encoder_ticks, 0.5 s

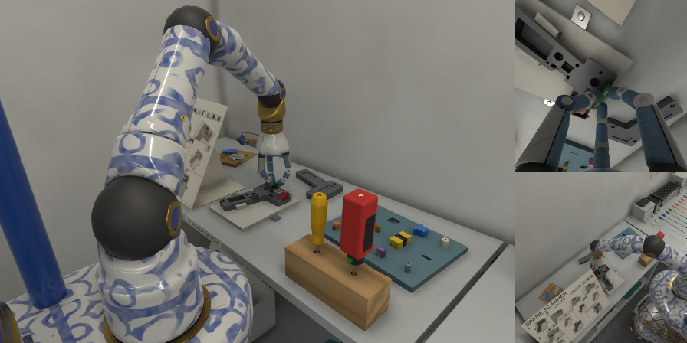R joints -41 47 -19 82 18 54 17, 534 267 853, -1 1 -100, 100 0 -1, 14, tips 0 -8 147, 15 10 147, -15 10 147. Torso joints 498. Base. Camera -70 -424 1303, 57 71 -42, 77 -64 -5
1581,2577,1835,2980,2248,2667,2245,14,0,-8,147,15,10,147,-15,10,147,498,0,0,2048

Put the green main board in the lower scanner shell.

1583,2586,1838,2981,2250,2657,2244,0,0,0,143,15,5,146,-16,6,146,498,0,0,2048
